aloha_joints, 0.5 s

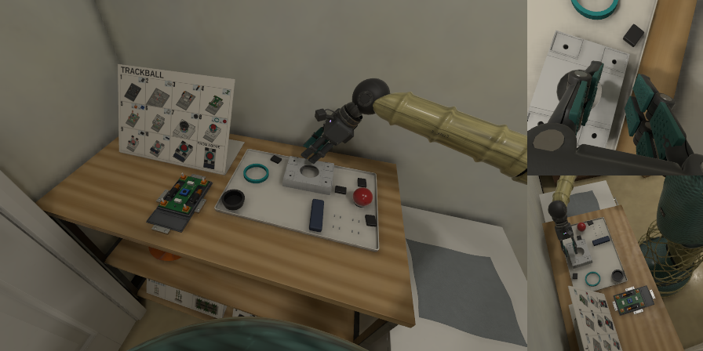R joints 88 35 94 100 103 66 -29, 749 50 886, -1 52 -86, 100 3 1, 40. Torso joints 517. Base. Camera 129 23 1369, 68 20 -70, 29 -96 0
[1.541, 0.608, 1.647, 1.749, 1.806, 1.149, -0.513, 0.35, 0.517, 0.000, 0.000, 0.000]

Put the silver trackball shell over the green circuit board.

[1.519, 0.607, 1.627, 1.751, 1.780, 1.117, -0.510, 0.35, 0.517, 0.000, 0.000, 0.000]
